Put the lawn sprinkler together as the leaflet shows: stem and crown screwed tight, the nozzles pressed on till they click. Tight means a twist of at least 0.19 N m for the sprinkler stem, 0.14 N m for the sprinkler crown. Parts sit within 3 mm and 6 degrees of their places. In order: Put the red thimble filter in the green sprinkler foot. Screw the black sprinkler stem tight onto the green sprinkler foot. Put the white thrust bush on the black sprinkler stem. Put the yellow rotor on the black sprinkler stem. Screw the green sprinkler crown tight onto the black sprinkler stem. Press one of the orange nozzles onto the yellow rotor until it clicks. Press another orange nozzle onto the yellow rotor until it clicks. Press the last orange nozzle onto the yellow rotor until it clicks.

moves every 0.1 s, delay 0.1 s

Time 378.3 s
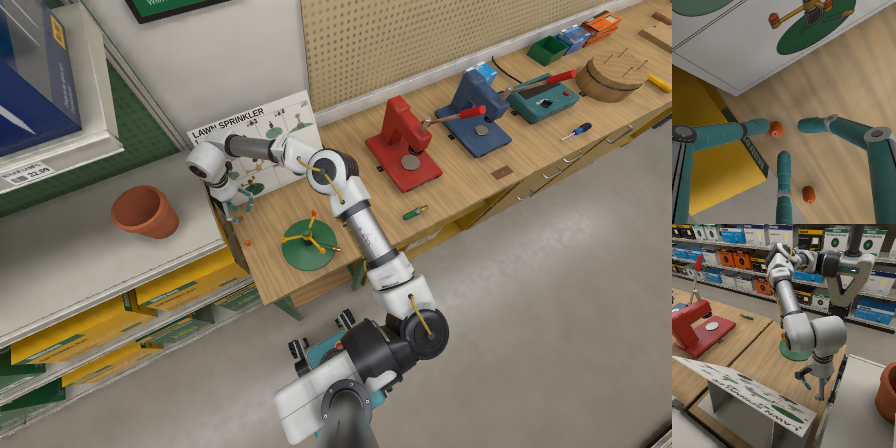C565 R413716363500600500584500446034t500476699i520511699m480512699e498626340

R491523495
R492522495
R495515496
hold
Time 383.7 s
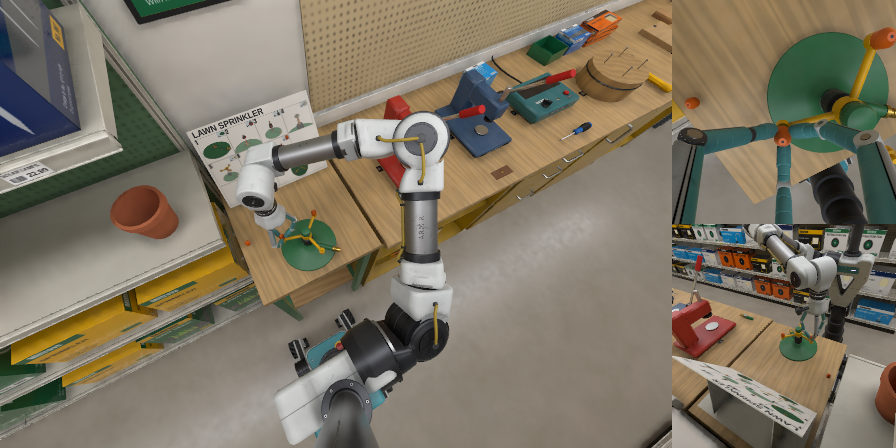C565 R456699331502600500584498446012t500486698i510506698m490506699e540600338

R499510498
R500510499
R500510499
R500509499
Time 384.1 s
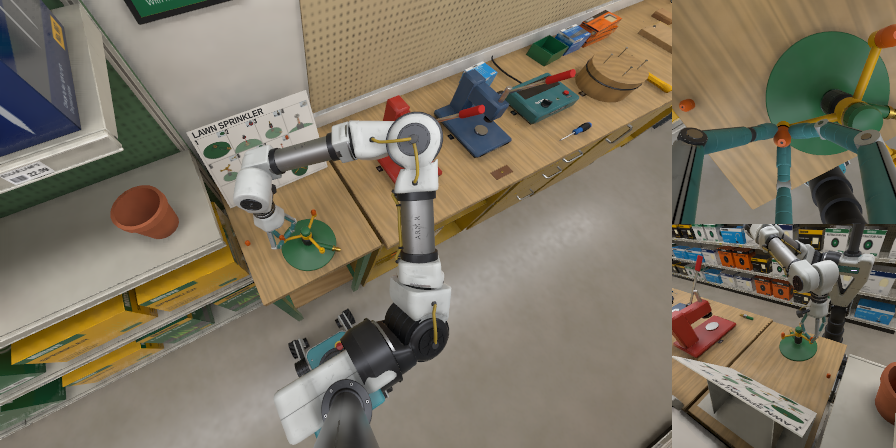C565 R456701331504600501584497446012t500486698i510506697m490506698e537601339

hold
hold
Ri490492497m509491496
R500504499500500500500
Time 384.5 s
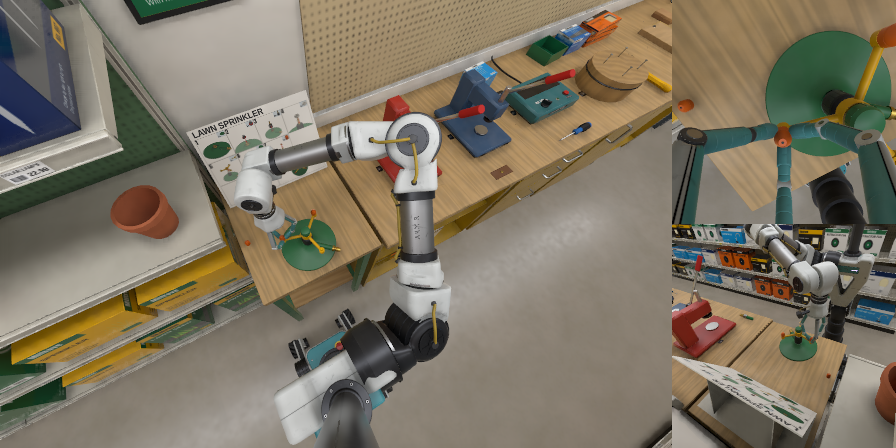C565 R455702332504600501584497446012t500486698i510506698m490506698e536602340

R501498499499500502500
R502492499499500504500t500507498i492494497m507494497
R502492499499500504500t500502499i497498499m502498499
Rt500500499i500501500m500501500
Rt500499500i501501500m499501500
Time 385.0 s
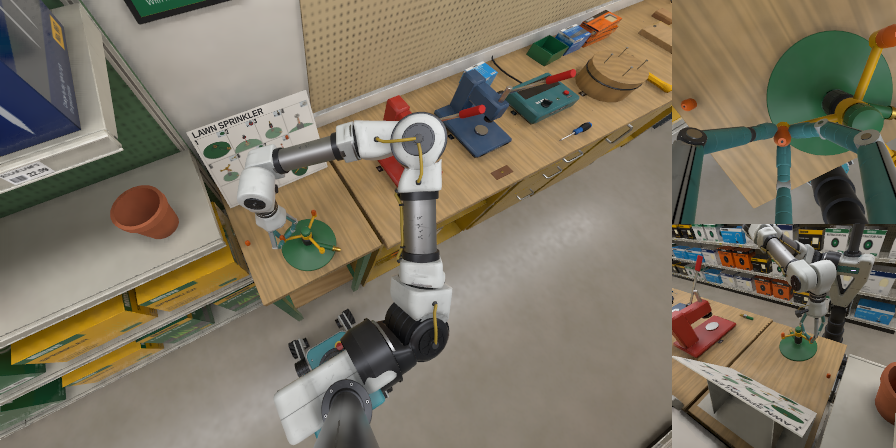C565 R456701331501600500584499446013t500485698i511506698m490506698e540602339

Rt500499500i502501500m499501500
Rt500498500i502501500m498501500
Rt500495500i504502500m495503500
Rt500495501i505503501m494503501
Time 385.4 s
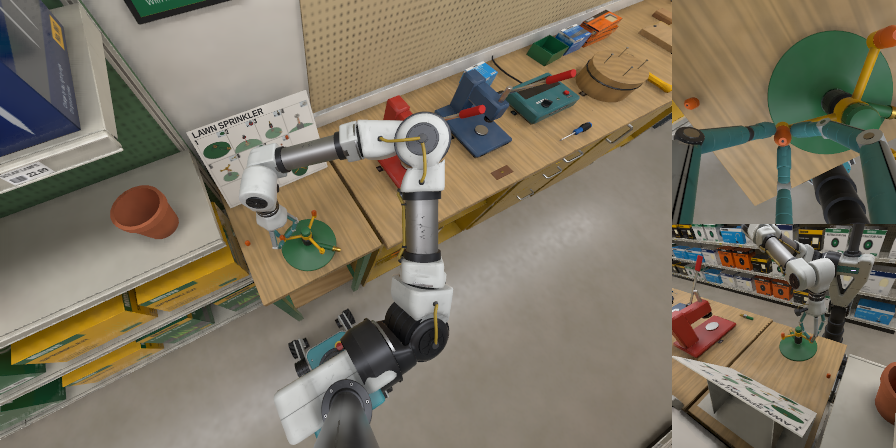C565 R456700331500600500584500446018t500483698i513507698m488507698e541602339

Ri505503501m495503501
hold
R499496499t500499500e501498499
R494485500m499501500e499494496
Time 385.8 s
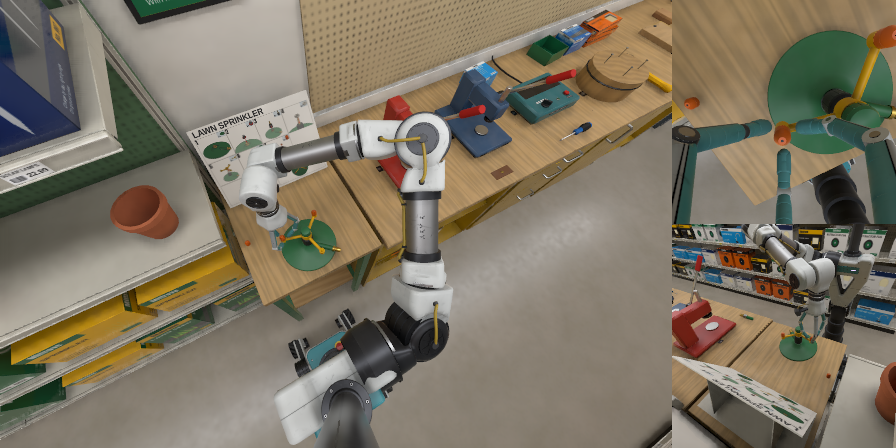C565 R456700331500600500584500446030t500478699i518511699m482511699e541602339

R486474502t500499500i501501500m498501500
R468477506
R452489511t500499500i502501500
R441508513
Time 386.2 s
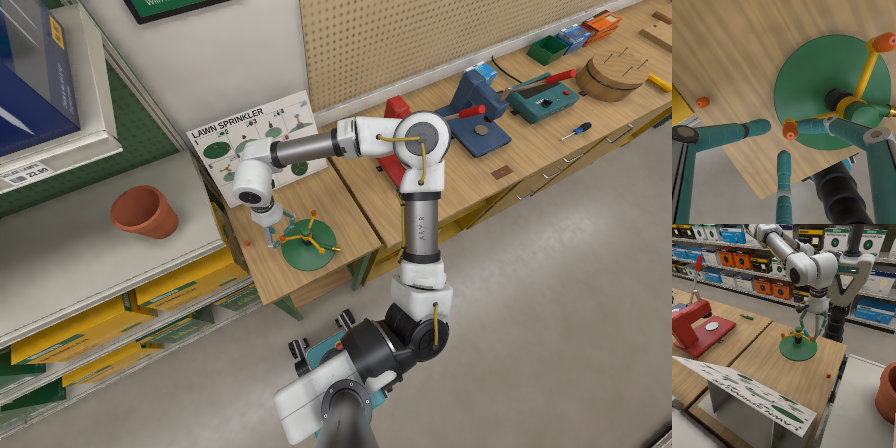C565 R452695332500600500584500446033t500477699i519512699m480512699e538599338

R438523514
R443537512
R451546510e451530504
R464551507e461531505
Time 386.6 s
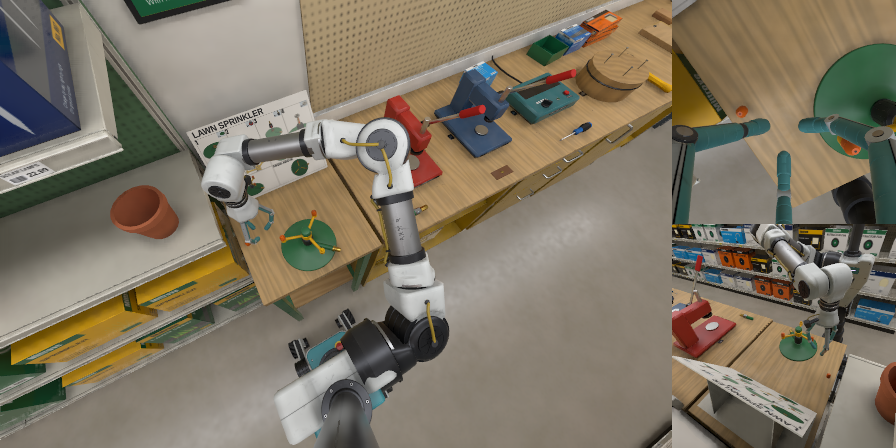C565 R435699337501600500584499446034t500477699i521512699m480512699e521605339

R476548504e473527505
R487535501e484521505
Re493511503
hold
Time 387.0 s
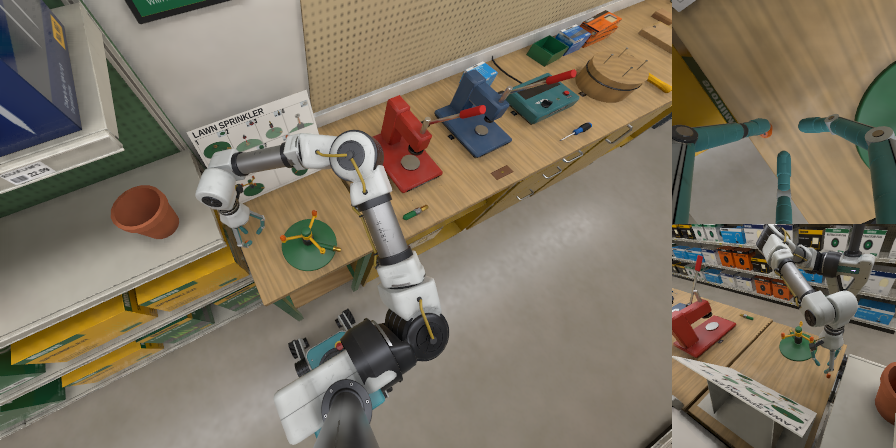C565 R426714339501600500584499446034t500477699i521512699m480512699e510613340

hold
hold
hold
R494508496
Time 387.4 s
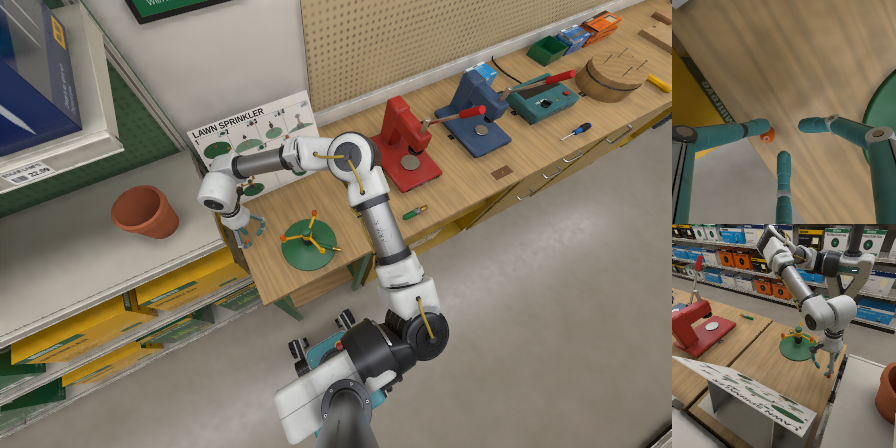C565 R425717339500600500584500446034t500477699i521512699m480512699e510614340

R488516493
R484522491
R484522491
R489515493
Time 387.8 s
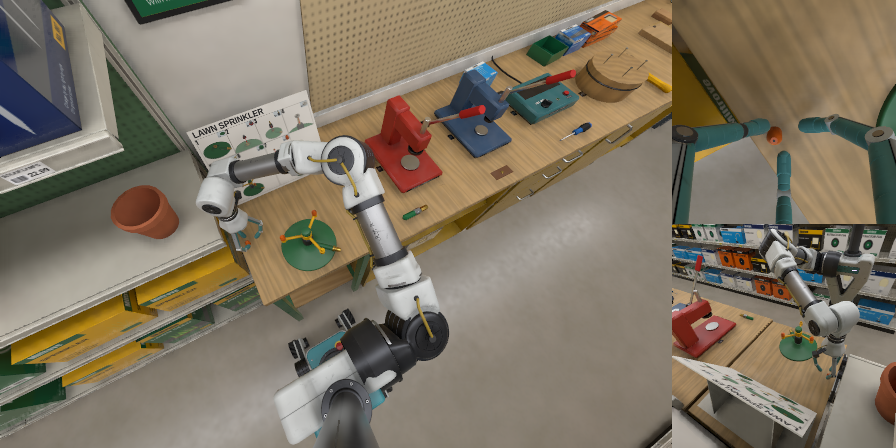C565 R422721338500600500584500446035t500477699i521512699m480512699e506617340

R494508495
hold
Rt500502500i498499500m502499500
Rt500508500i493496500m507496500
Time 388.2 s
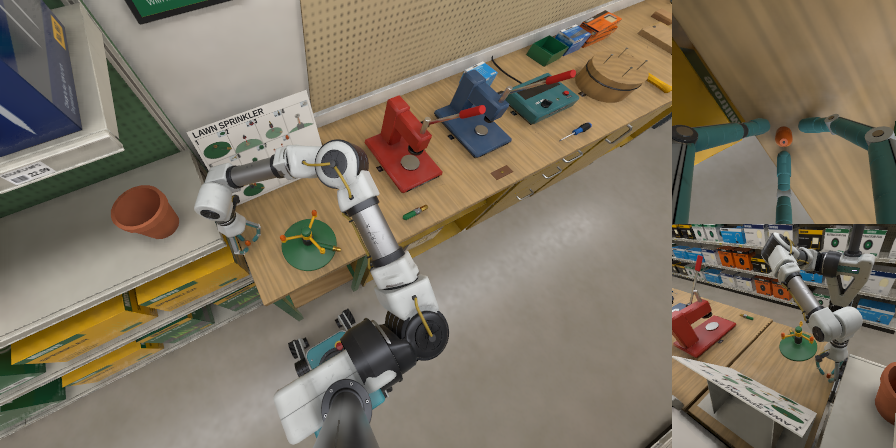C565 R420725337500600500584500446034t500477699i521512699m480512699e503619340

Rt500503500i499499500m501499500
Rt500504499i494496498m506496498
Rt500502500i499499500m502499500
Rt500504501i497499501m503499501
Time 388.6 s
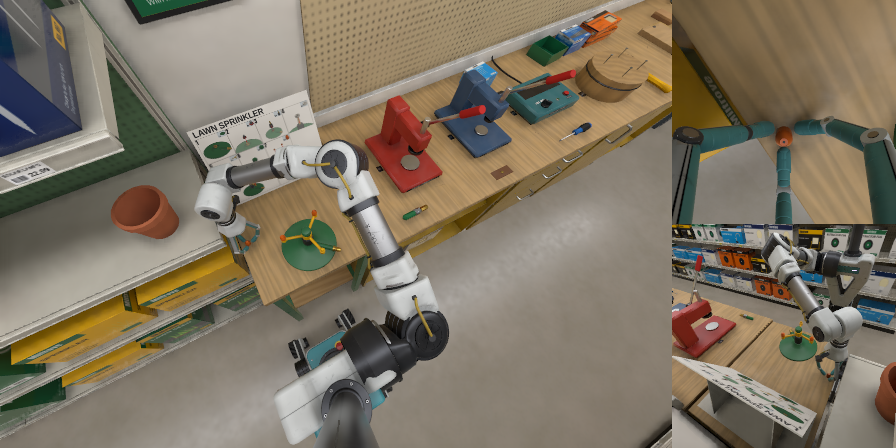C565 R420725337500600500584500446021t500483699i515508698m486508698e503619340

Rt500503501i498499501m502499501
Rt500503500i496498500m503498500
Rt500504499i497498499m504498499
Rt500507498i492495497m509495497
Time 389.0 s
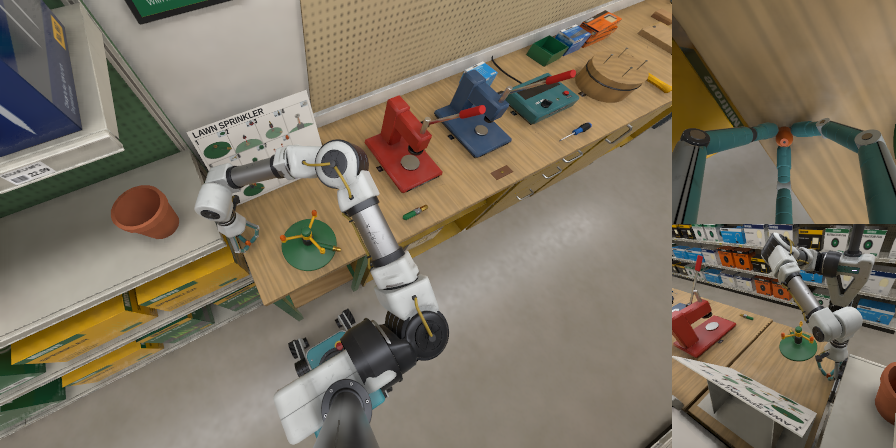C565 R420725337500600500584500446016t500486700i513507699m488507700e503619340

R500498499t500511496i487492495m514492494
R503494501i488493495
R507488503t500508497i489494496m511493495
R512480505
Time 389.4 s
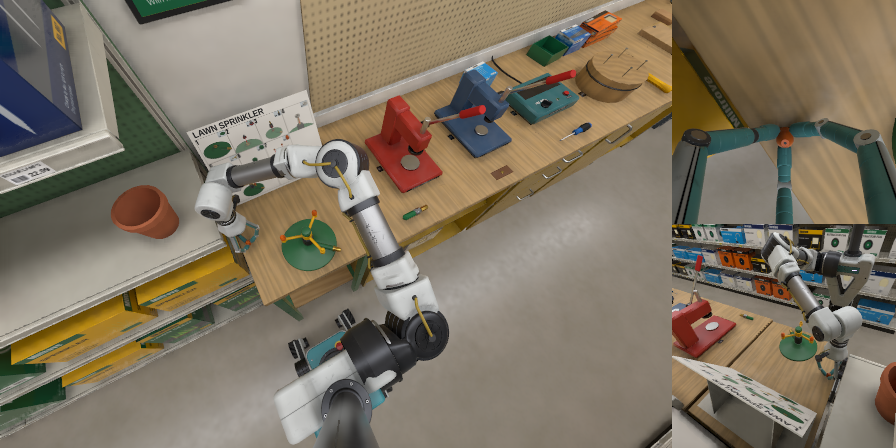C565 R420724337500600500584500446012t500489699i512506699m489507699e503619340

R515476507t500508497i488494496m513492495
R513479505t500509497i487494495
hold
hold
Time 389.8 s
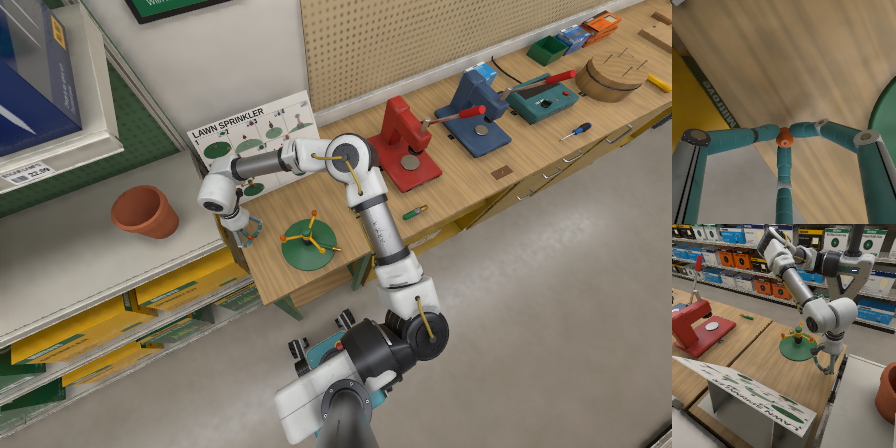C565 R424718339500600500584500446012t500489699i511507699m489507699e508615340

Rm514491494
hold
hold
R508486504
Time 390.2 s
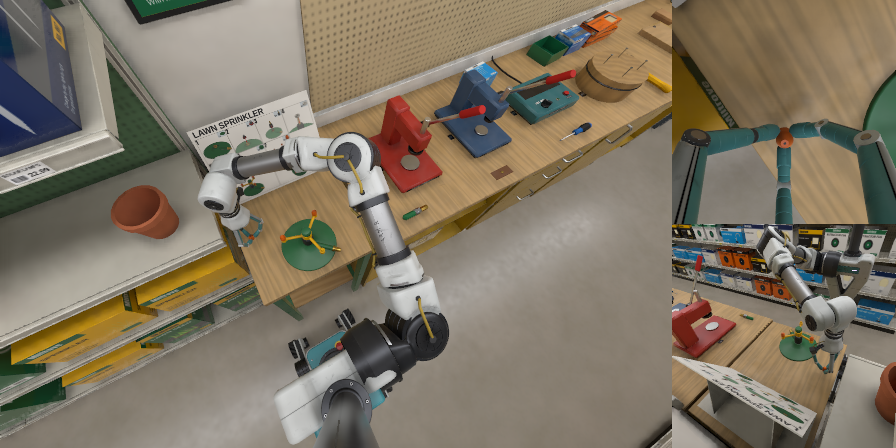C565 R425717339500600500584500446012t500489699i511507699m489507699e509615340

R518472509
R528457514e535479501
R536450514e542476500
R544449509e549474498
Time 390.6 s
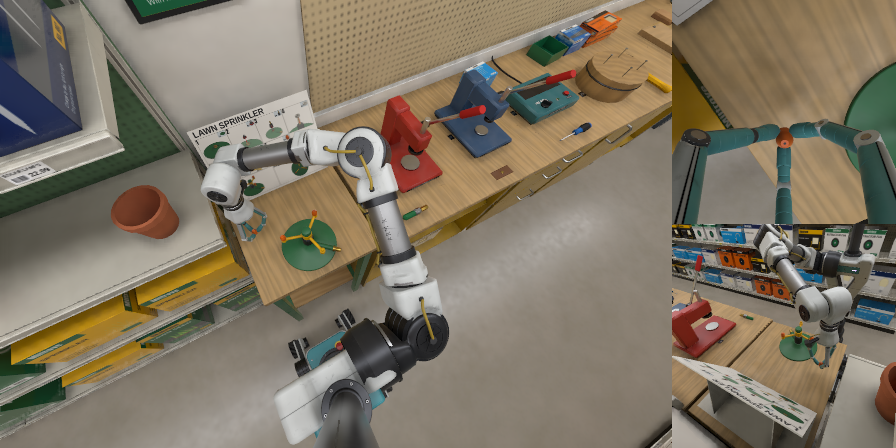C565 R431709342500600500584500446012t500489699i511507699m489506699e515612341

R550453501
R556460490
R560468482
R563475476
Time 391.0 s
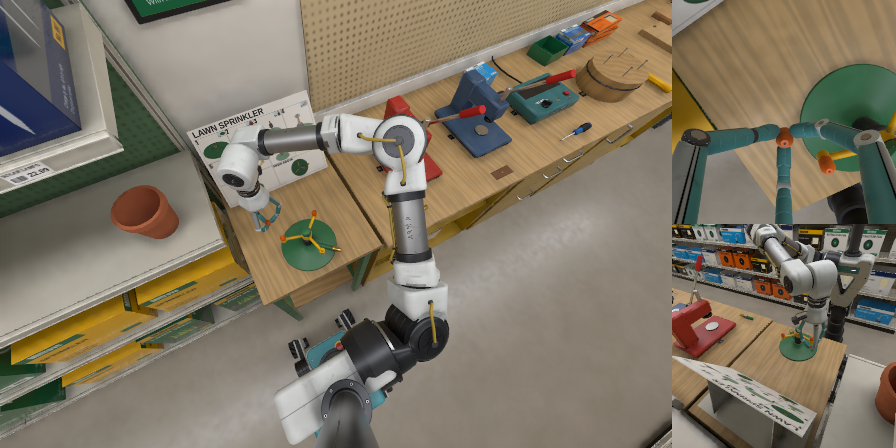C565 R446695343499600500584501446012t500489699i511507699m489506699e531603340

R563481472e563489491
R564486469e563493490
R564491466e563497489
R563498465i487495495m514492494e562505491
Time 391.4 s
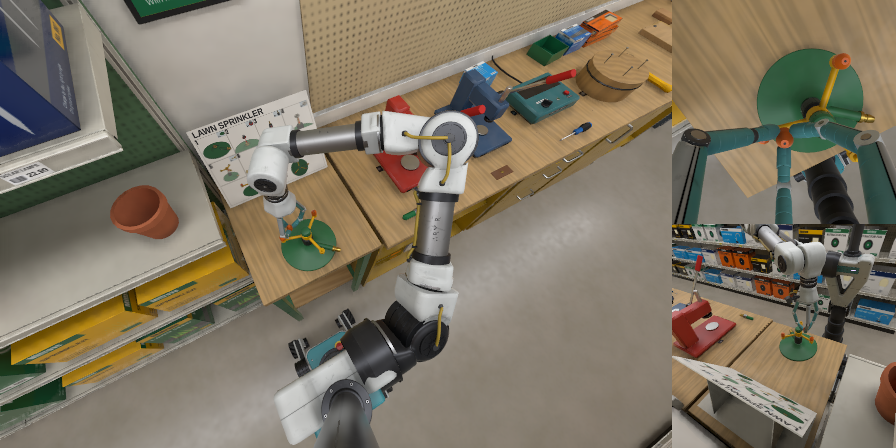C565 R465689334499600501584501446012t500489699i511507699m489506699e551599337

R560506465e559519497
R551516470e549525501
R538523476
R523520484
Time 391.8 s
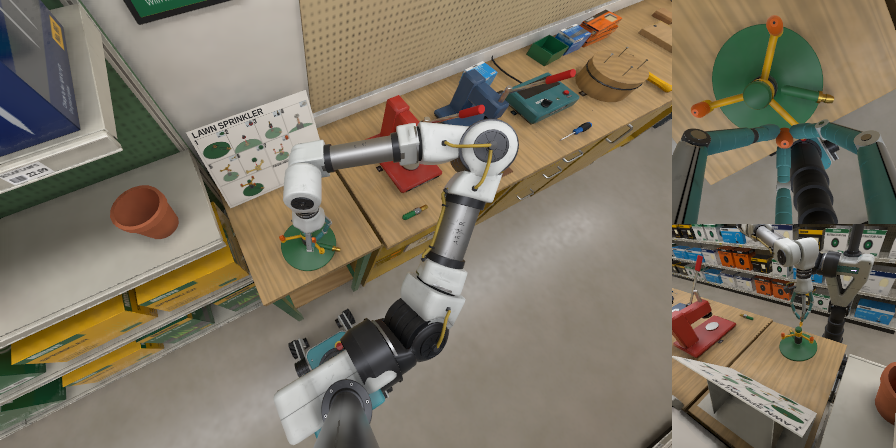C565 R483691325499600501584501446012t500489699i510507698m488506699e568602335

R511512491
Rm515493494
hold
R500500498
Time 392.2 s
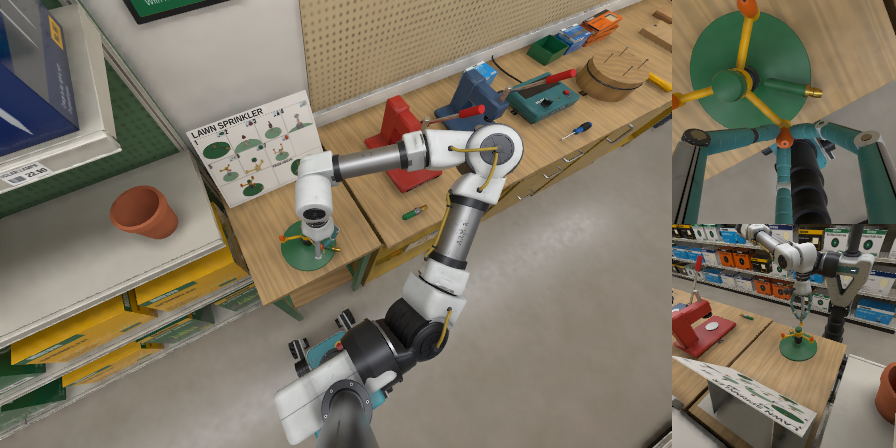C565 R487696322500600500584500446012t500489699i510507698m488507699e573605335

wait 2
R499500498
R499502498
R499507498501500501500
R500511498502500502500
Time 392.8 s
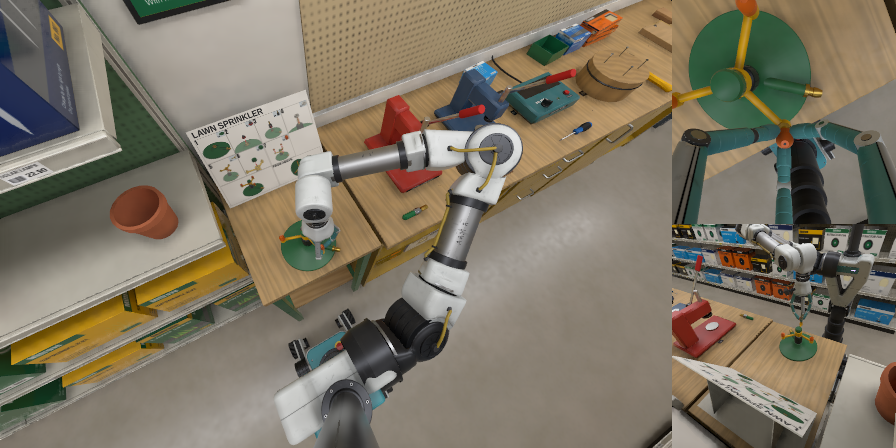C565 R487696321500600500584500446012t500489699i510507698m488507699e573605335

R501512497503500503500
R501511497
R500510498502500502500
R500510498
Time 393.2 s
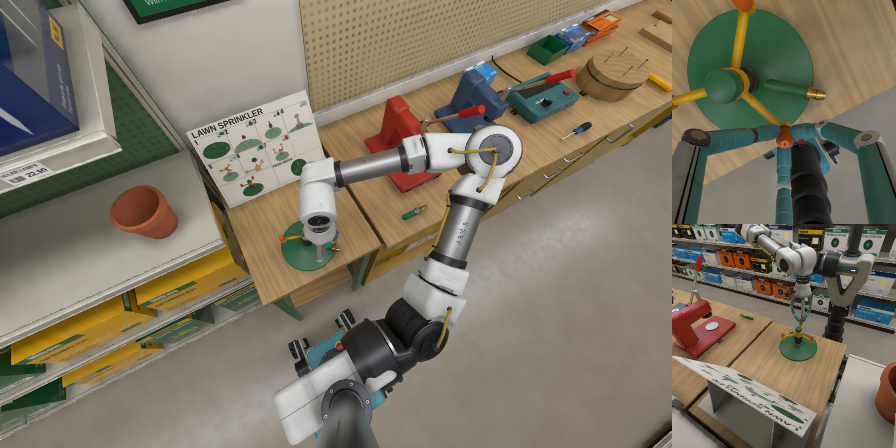C565 R487700321497600503584504446012t500489699i510507698m488507699e574607336

R500511499t500508498i488493496
R500511499
hold
hold
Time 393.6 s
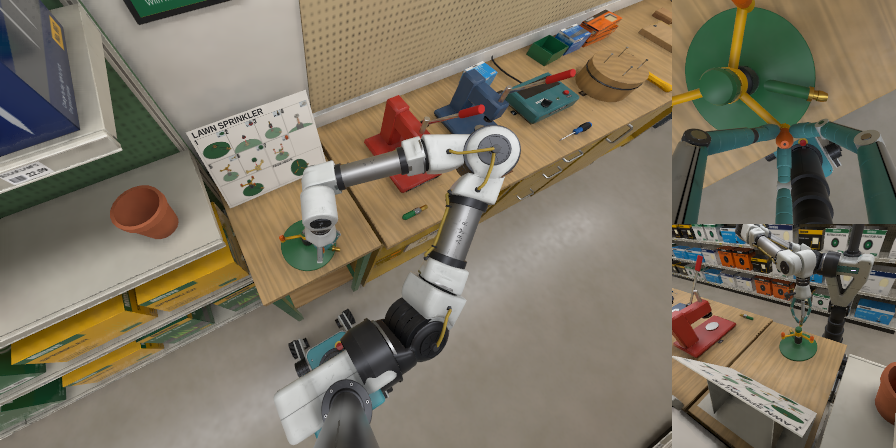C565 R487702322497600503584505446012t500489699i511507698m489507698e574608337

hold
hold
R500499501498500498500t500509497i488493496m513492496
R500493502497500496500t500507498i491495497m510494497
R500492502497500496500t500502499i497498499m503498499
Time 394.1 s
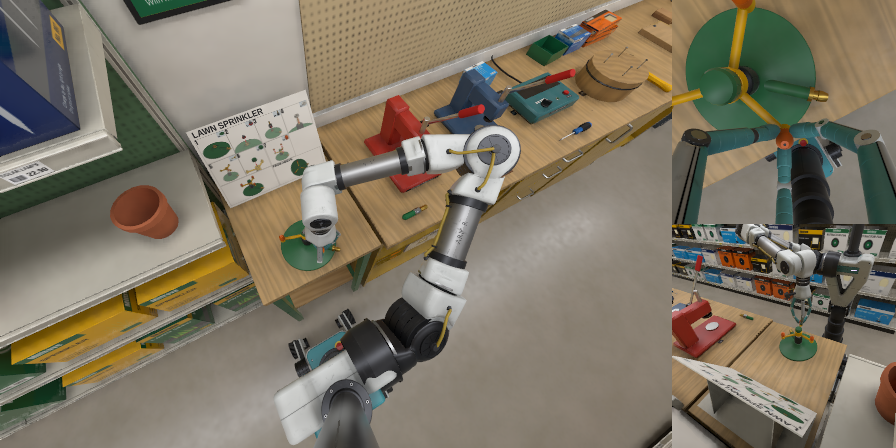C565 R487702322497600503584504446012t500489699i511506698m489507698e574608337

R500494501t500499500i501500500m500500499
Rt500499500i501501500
Rt500498500i501501500m499500500
Rt500498500i501501500m498501500
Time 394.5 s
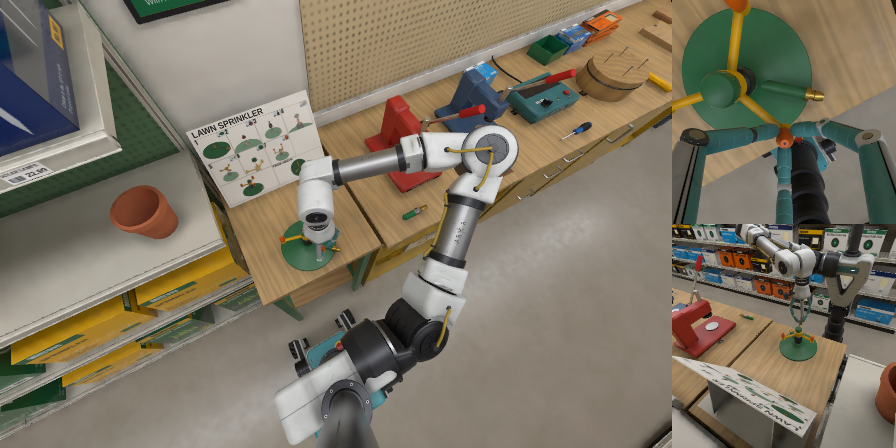C565 R488700322500600500584500446016t500487699i513507699m487508698e573608337

Rt500494500i504503500m495503500
Rt500493500i505503500m494503500
Rt500494501m496502501
Ri502501501
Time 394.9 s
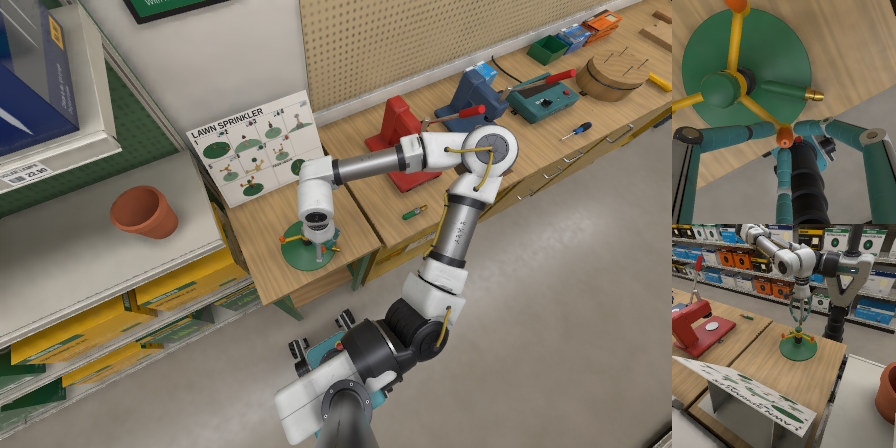C565 R488700322500600500584500446026t500481699i517510699m483510699e573607337

R500497499t500496500i504502500m497502500e505499498
R500484499t500494500i506503500m495503500e507496495
R500468498t500498500i502501500m498501500e510491491
R501452494t500495500i505503500m495503500e513488487
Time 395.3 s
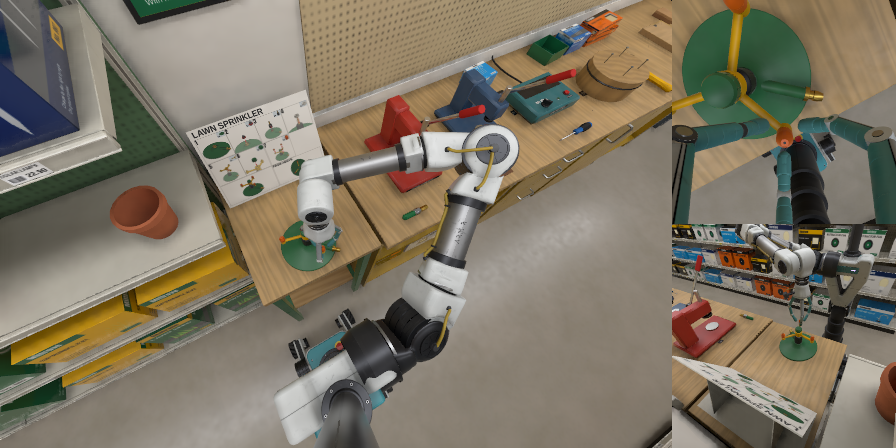C565 R488699322500600500584500446038t500475699i522512699m478513699e573607336

R503442489t500497500i503502500m497502500e515485484
R507438482t500492500i507504500m493504500e516484481
R510440475t500498500i502501500m498501500
R513449470t500494500i506503500m495503500e515495488
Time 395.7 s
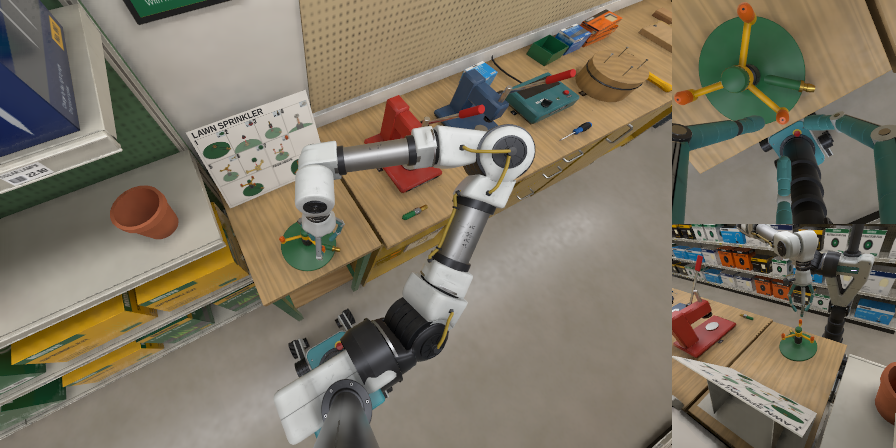C565 R489684320500600501584501446049t500469700i527515699m473516699e576602331

R513460469t500492500i508504500m493504500e513500493
R510475477t500492500m493504500
R506487486
hold
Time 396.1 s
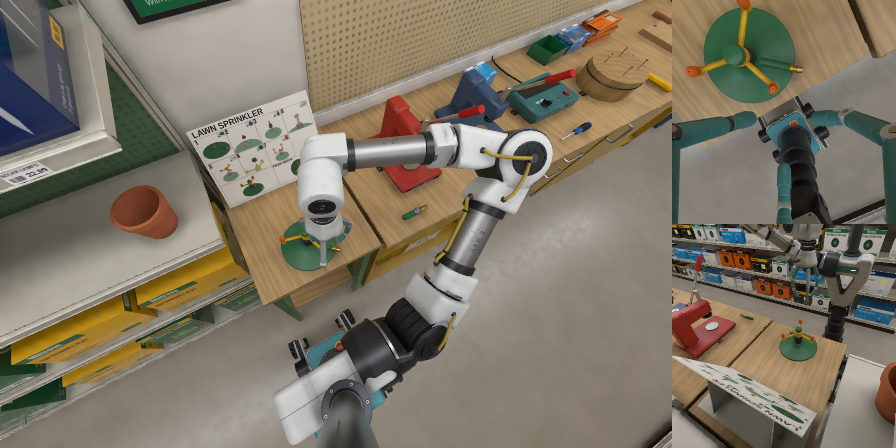C565 R493670312500600501584501446067t500460700i535520699m466520699e580600328

hold
hold
hold
hold
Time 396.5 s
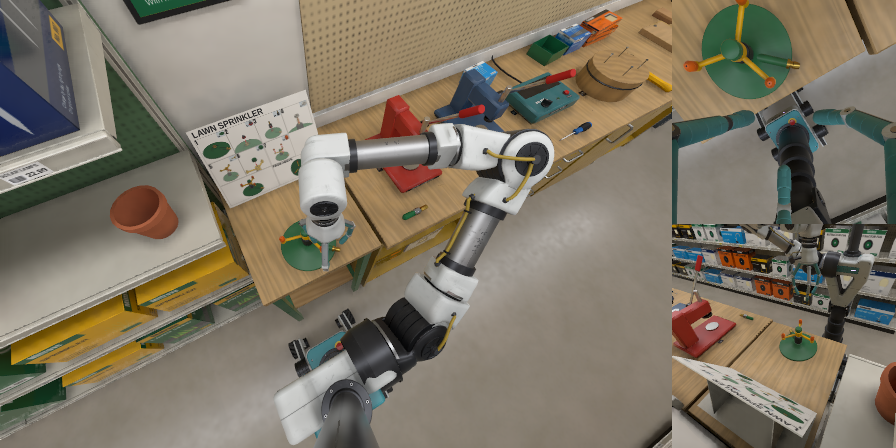C565 R493669311500600501584500446070t500459700i536520699m464521699e580600328

hold
hold
hold
hold
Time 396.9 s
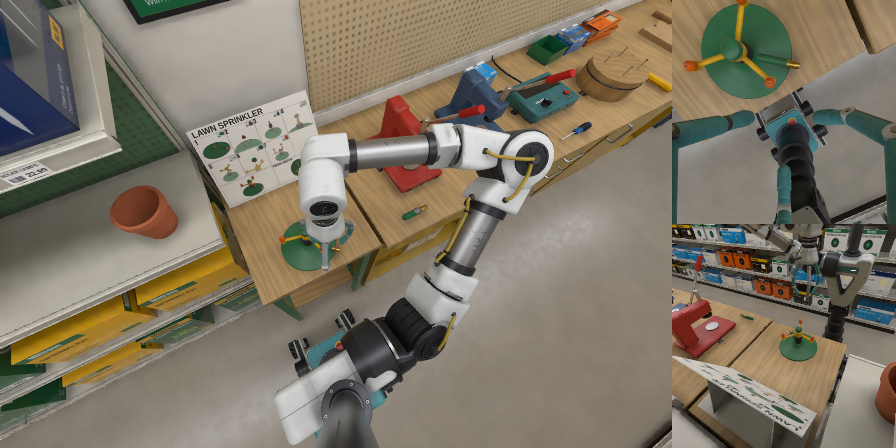C565 R493669310500600500584500446070t500459700i536520699m464521699e580600328

hold
hold
hold
hold
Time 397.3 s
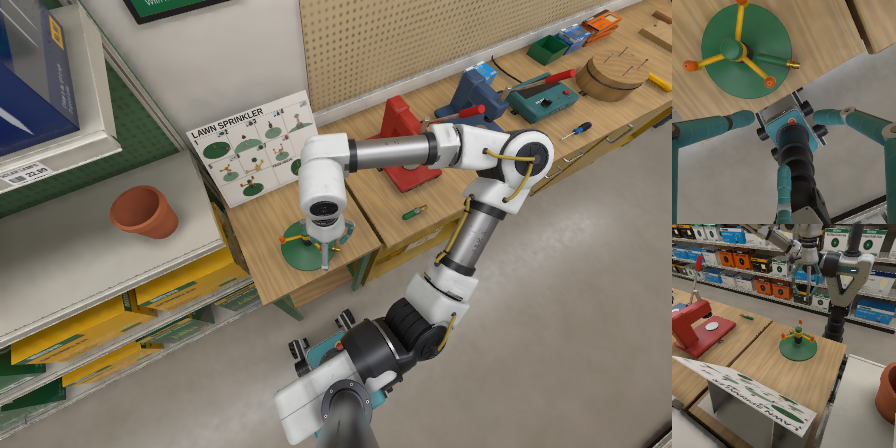C565 R493669311500600500584500446070t500459700i536520699m464521699e580600328

done
